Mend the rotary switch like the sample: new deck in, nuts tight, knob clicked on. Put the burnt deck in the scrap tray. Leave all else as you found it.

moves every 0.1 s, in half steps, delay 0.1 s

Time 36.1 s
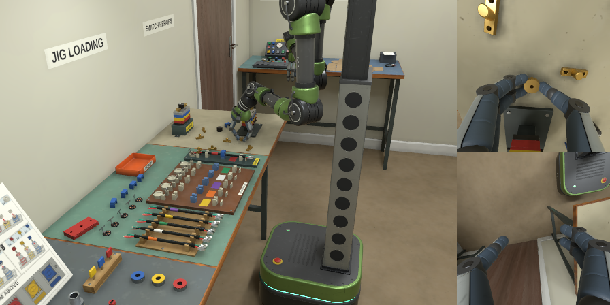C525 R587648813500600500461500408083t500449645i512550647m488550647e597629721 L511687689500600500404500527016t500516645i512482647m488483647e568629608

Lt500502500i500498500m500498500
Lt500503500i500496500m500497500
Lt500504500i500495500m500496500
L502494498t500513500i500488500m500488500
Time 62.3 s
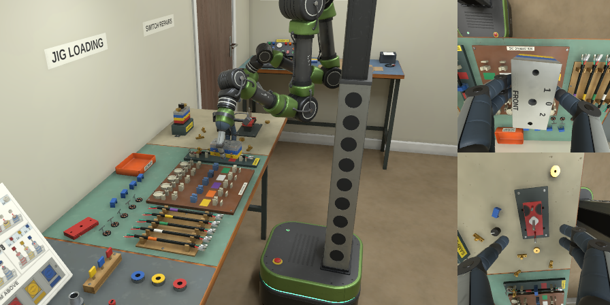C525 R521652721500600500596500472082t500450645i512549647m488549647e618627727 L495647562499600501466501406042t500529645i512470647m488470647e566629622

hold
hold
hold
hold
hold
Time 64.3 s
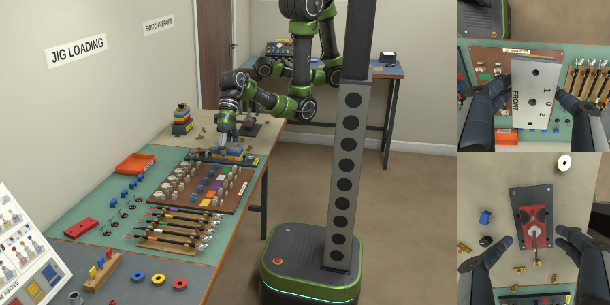C525 R521670722501600500596499473067t500458645i512542647m488542647e622626727 L496647559500600500468500405042t500529645i512470647m488470647e565629621

R502544500t500505500i500495500m500495500
Rt500505500i500495500m500495500
Rt500505500i500495500m500495500
Rt500505500i500495500m500495500
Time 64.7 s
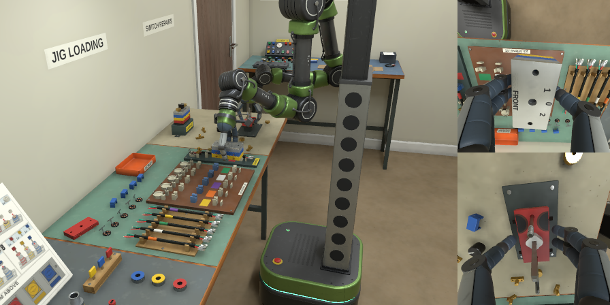C525 R521677722500600500596500473056t500463645i512536647m488536647e624625727 L496647559500600500468500405042t500529645i512470647m488470647e565629621

Rt500505500i500495500m500495500
Rt500505500i500495500m500495500
Rt500505500i500495500m500495500
Rt500501500i500495500m500495500
Rt500505499i500496499m500496499
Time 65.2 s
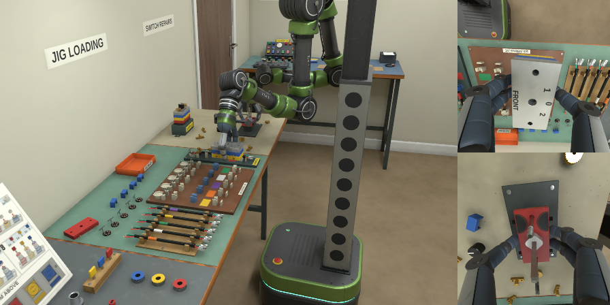C525 R521677722500600500596500473045t500469646i512531647m488531647e624625727 L496647559500600500468500405042t500529645i512470647m488470647e565629621

Rt500512497i500491498m500491498
Rt500518495i500488497m500488497
hold
Rt500517495i500486497m500486497
hold
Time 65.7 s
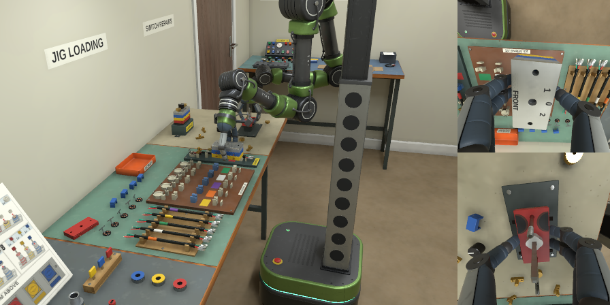C525 R521677722500600500596500473043t500471645i512530647m488530647e624625727 L496647559500600500468500405042t500529645i512470647m488470647e565629621

hold
R502486500 L502498500502500498500
R502470500
R502452500
R502442500 L502496500502500500500
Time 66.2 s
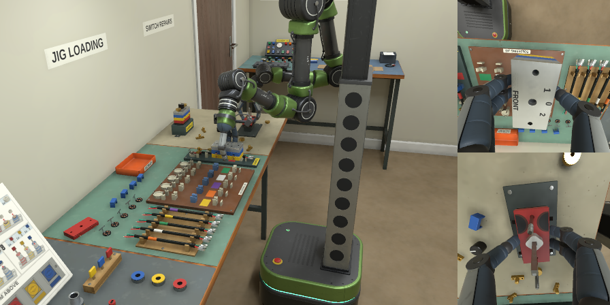C525 R521675722500600500596500473043t500471645i512530647m488530647e624625727 L496647559500600501469501405042t500529645i512470647m488470647e565629621

R502438502
R502436502
R502436502
R502436500
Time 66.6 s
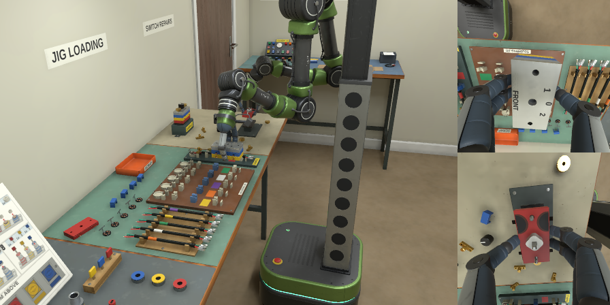C525 R521665722500600500596500473043t500471645i512530647m488530647e623626727 L496647559500600501469502405042t500529645i512470647m488470647e564629620

R502436500
R498436504 Lt500480494
R483440522500508500500
R463446547500516500500
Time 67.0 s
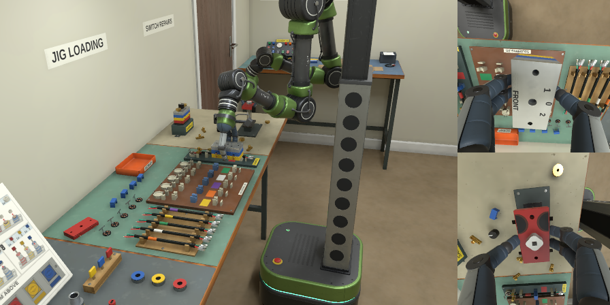C525 R521655722500600500596500473043t500471645i512530647m488530647e620626726 L496647559500600502469502405042t500529645i512470647m488470647e564629620

R440460576500524500500
R421472598500532500500
R409484612500536500500
R405490619500538500500
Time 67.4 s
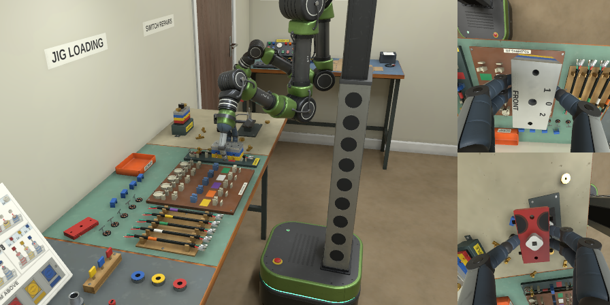C525 R511649734500600500592500460043t500471645i512530647m488530647e608629724 L496647559500600502469502405042t500529645i512470647m488470647e564629620

R403492621502538500500
R405492621502538500500
R405492619502538500500
R409494612502538500500
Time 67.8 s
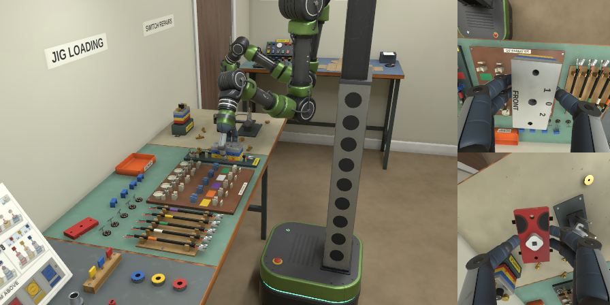C525 R495648753501600499581499442043t500471645i512530647m488530647e588629726 L496647559500600502468502405042t500529645i512470647m488470647e564629620

R424494594502532502500
R446496569502524502500
R469496541
hold
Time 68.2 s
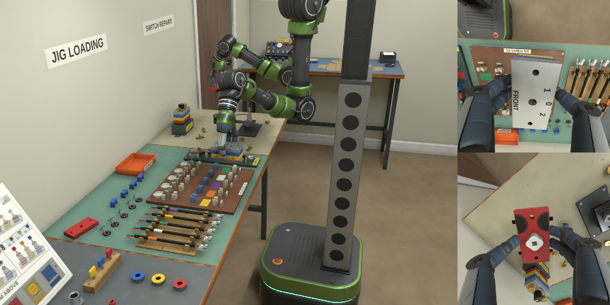C525 R483647768500600500570499429043t500471645i512530647m488530647e572626731 L496647559500600501468502405042t500529645i512470647m488470647e564629620

hold
R502498502
hold
hold
B500501500
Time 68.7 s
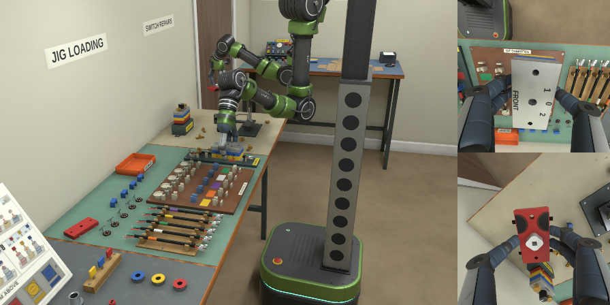C525 R482647769500600500569500428043t500471645i512530647m488530647e570625732 L496647559500600502469502405042t500529645i512470647m488470647e564629620

B501506500
B503512500
B504519500
B505525500
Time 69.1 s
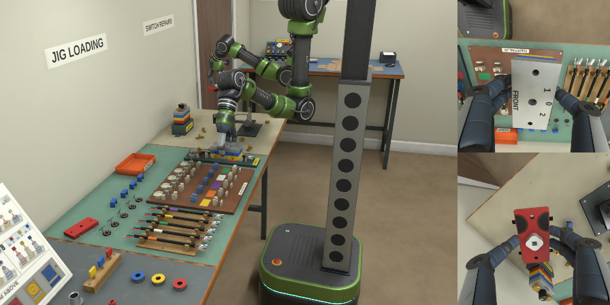C525 R481647767500600500569500428043t500471645i512530647m488530647e569625730 L495647557500600501468501405042t500529645i512470647m488470647e563629618

B507531500
B508537500
B509543501
B510548501
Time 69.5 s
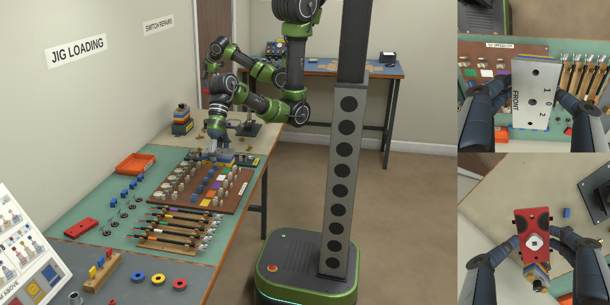C525 R474647755500600500569500428043t500471645i512530647m488530647e563625720 L488647545500600501469501405042t500529645i512470647m488470647e557629608

B511552500
B512556500
B513560500
B514564501
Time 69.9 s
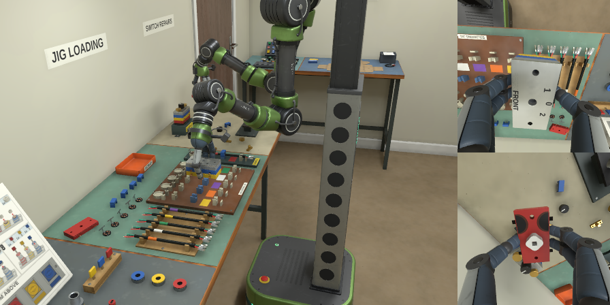C525 R462647735500600500569500428043t500471645i512530647m488530647e552625701 L477647525500600501469501405042t500529645i512470647m488470647e546629589

B514567500
B514569500
B515571500
B515572501
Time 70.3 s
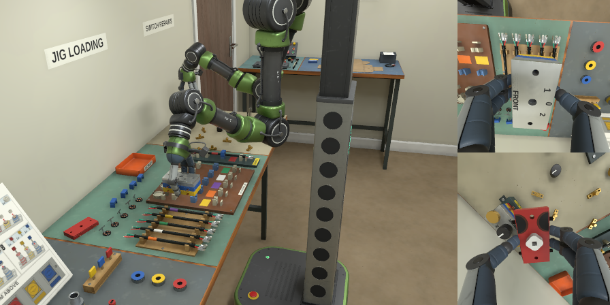C525 R448647710500600500569500428043t500471645i512530647m488530647e538625676 L462647500500600501469502405042t500529645i512470647m488470647e532629564

B516573501
B515573501
B516572500
B515570500
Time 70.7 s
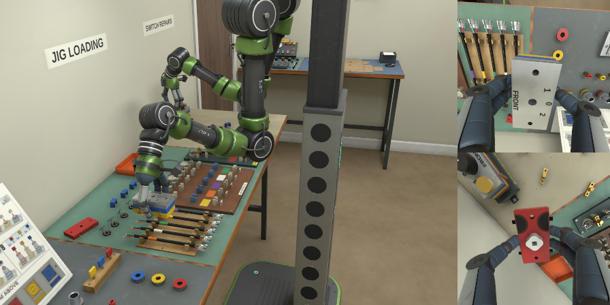C525 R432647683500600500570500428043t500471645i512530647m488530647e522625649 L447647472500600502469502405042t500529645i512470647m488470647e517629538

B515569500
B514567501
B514564501
B513560500
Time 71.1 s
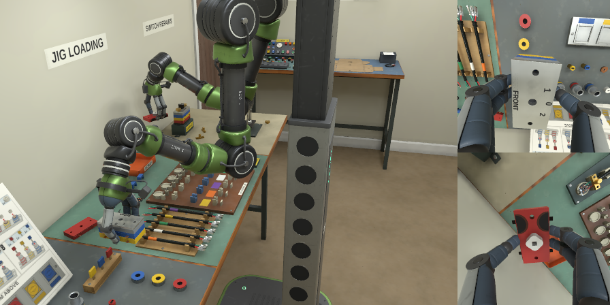C525 R418647657500600500570500428043t500471645i512530647m488530647e508625624 L433647447500600502469502405042t500529645i512470647m488470647e502629512

B512556500
B510552500
B509547501
Rt500515496i500486496m500486496 B509542500
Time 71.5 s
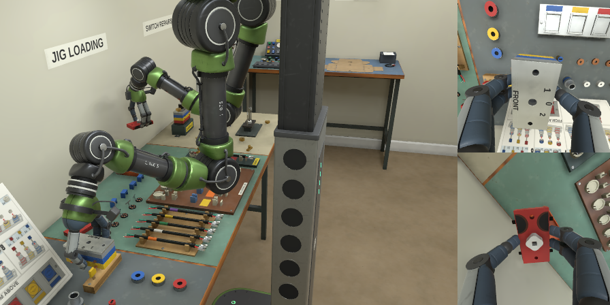C525 R406647637500600500570500428043t500471645i512530647m488530647e496625603 L421647427501600502469502405042t500529645i512470647m488470647e490629491

B508536500
L502496504 B507530500
B505524500
B504518500
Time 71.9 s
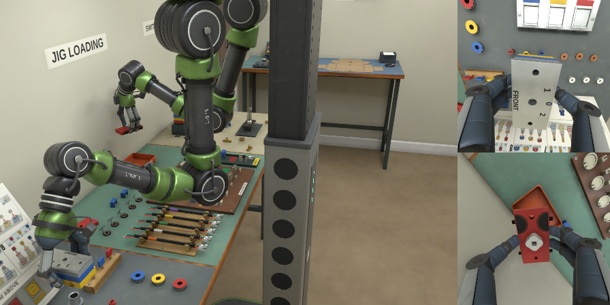C525 R398647624500600500570500428042t500470645i512530646m488530646e488625589 L414648414501600502469502405042t500529645i512470647m488470647e482629477

B502512500
hold
hold
hold
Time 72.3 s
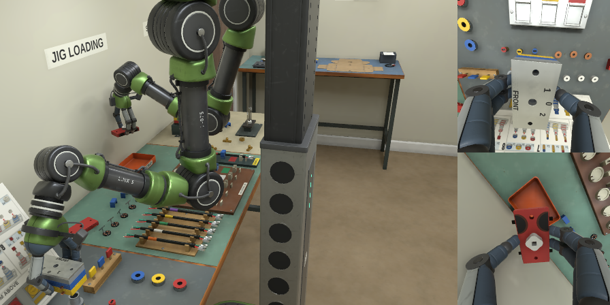C525 R396647620500600500570500428042t500470645i512530646m488530646e485625584 L412648410500600502469502405042t500529645i512470647m488470647e480629472

hold
hold
hold
hold
